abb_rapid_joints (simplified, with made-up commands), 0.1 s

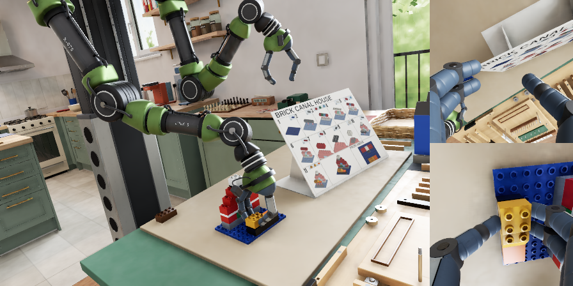R joints -26 17 59 -21 -50 -140, 541 -20 57, -15 0 -99, -99 7 15, 26, tips 0 -7 144, 12 36 146, -12 36 146. L joints 9 1 135 -23 -101 -155, 438 320 376, 0 0 -100, 69 72 0, 46, tips 0 32 146, 12 -30 146, -12 -31 147. Torso joints 813. Base. Camera 1008 -573 467, -70 67 -25, 71 68 -17
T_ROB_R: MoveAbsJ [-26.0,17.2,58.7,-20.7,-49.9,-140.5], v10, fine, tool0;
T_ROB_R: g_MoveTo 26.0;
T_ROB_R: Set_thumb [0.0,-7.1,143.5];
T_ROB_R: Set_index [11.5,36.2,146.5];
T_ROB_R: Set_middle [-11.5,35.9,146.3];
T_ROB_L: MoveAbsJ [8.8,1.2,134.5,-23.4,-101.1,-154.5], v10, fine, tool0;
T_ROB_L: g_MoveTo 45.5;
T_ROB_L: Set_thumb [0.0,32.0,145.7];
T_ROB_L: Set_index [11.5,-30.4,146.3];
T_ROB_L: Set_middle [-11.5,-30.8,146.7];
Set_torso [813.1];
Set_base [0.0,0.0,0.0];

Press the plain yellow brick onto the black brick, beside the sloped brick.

T_ROB_R: MoveAbsJ [-26.0,17.4,57.8,-21.0,-49.2,-140.0], v40, fine, tool0;
T_ROB_R: g_MoveTo 32.8;
T_ROB_R: Set_thumb [0.0,-24.0,146.5];
T_ROB_R: Set_index [11.5,47.2,146.5];
T_ROB_R: Set_middle [-11.5,49.0,146.3];
T_ROB_L: MoveAbsJ [8.8,1.4,134.4,-23.4,-101.2,-154.6], v10, fine, tool0;
T_ROB_L: Set_middle [-11.5,-31.1,146.6];
Set_base [0.0,-0.1,0.0];
